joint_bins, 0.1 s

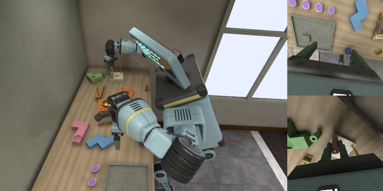R joints 122 60 -87 65 89 -94 45, 572 -530 904, 0 0 -100, -64 -77 0, 23. L joints 15 124 38 126 127 -85 50, 365 296 1058, 0 0 -100, 0 -100 0, 110. Torso joints 358. Base. Camera 275 786 1717, 0 -77 -64, -100 -5 7

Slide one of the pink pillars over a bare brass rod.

130 128 121 129 131 132 128 30 128 128 128 128 128 128 128 255 128 128 128 128
